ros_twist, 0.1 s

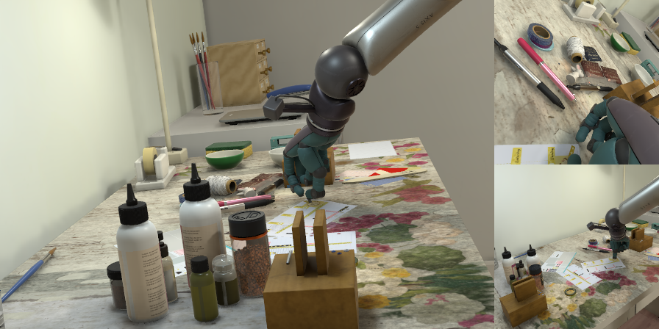R 379 607 8, 0 0 -100, 91 41 0, 7, tips 18 31 106, 18 63 108, 7 44 74, -9 40 66, -21 39 60. Camera -756 688 300, 98 1 -19, -1 -99 -12

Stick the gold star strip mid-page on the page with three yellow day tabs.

twist: {linear: {x: -0.024, y: -0.015, z: -0.017}, angular: {x: 0.00, y: 0.00, z: 0.00}}
gripper: {position: 0.006}
thumb: {thumb_x: 0.000, thumb_y: 0.000, thumb_z: 0.000}
index: {index_x: 0.000, index_y: 0.000, index_z: 0.000}
middle: {middle_x: 0.000, middle_y: 0.000, middle_z: 0.000}
ring: {ring_x: 0.000, ring_y: 0.000, ring_z: 0.000}
little: {little_x: 0.000, little_y: 0.000, little_z: 0.000}
